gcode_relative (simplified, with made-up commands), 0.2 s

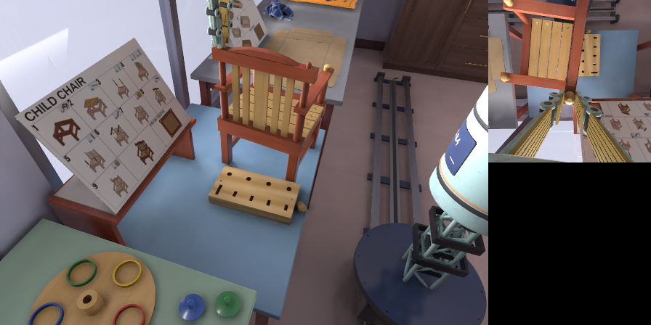R 822 -3 486, 0 0 -100, 14 99 0, 25. Base. Camera 479 778 819, 24 -68 -70, -94 -33 0

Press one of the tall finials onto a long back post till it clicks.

G91 G1 X0.0 Y0.0 Z0.0 A0.0 B0.0 C0.0 S40.4
